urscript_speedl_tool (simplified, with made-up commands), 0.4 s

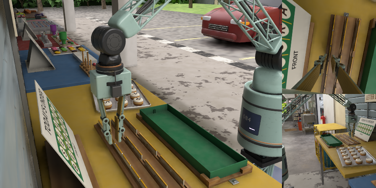R -103 479 829, 0 100 0, 91 0 42, 20. Camera 532, 0 36 93, 100 1 0

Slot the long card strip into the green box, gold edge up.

speedl(in_tool([0.001, 0.000, 0.033, 0.00, 0.00, 0.00]), a=5)
rq_move(226)
